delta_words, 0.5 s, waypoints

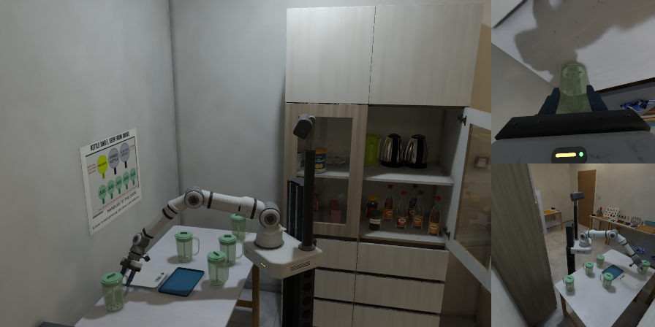R -632 1143 1844, -34 82 -47, 81 1 -58, 52. Base. Camera 1255, 0 27 96, 100 1 0

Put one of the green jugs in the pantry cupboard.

R right 0 tipaway 0 close 51 B500500500
